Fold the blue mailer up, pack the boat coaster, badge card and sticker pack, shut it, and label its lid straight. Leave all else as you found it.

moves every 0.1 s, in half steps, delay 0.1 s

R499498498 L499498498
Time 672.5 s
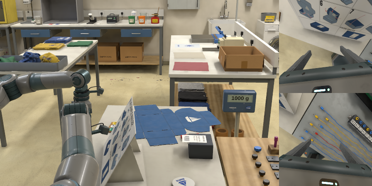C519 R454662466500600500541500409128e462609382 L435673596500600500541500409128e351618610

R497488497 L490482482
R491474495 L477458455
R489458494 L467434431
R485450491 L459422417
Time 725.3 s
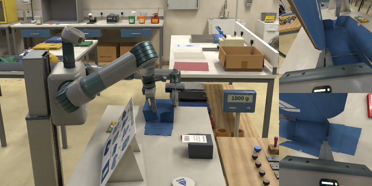C519 R519687703520595523490526404000e501582613 L552702757490553416401500512003e474664826

hold
hold
hold
hold
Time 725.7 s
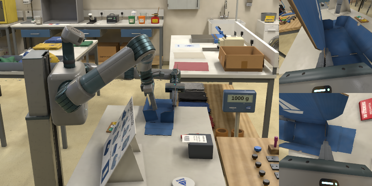C519 R519684702523596518490521403000e499578616 L552702757489553416401499512003e474664826

R499498498
R500498500
hold
R498498501
R497498499
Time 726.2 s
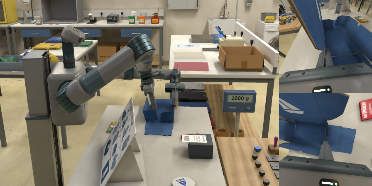C519 R519684703523596518490521403000e499578617 L552702757489553416401499512003e474664826

hold
hold
R511490506484506478540
R522486512469510457540
R533490517459510439540
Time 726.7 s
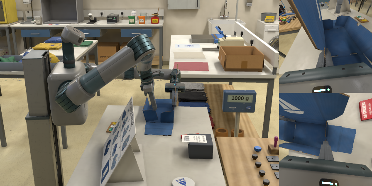C519 R519684703525595516489519402012e498577618 L552702757489553416401499512003e474664826

R538502512459508433530
R542526502469506431500
R543548495480502430500e499554659
R545562494489500431500e538604627
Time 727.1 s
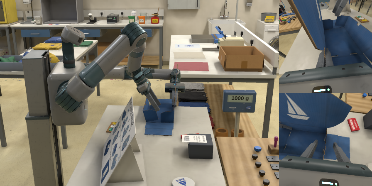C519 R525685705556582494488501401070e490569649 L552702757490553416401500512003e474664826

R546570496494498438500e565640599
R545564499497498456500e571636555
R542556498e568618508
R539544495500500489500e563596474
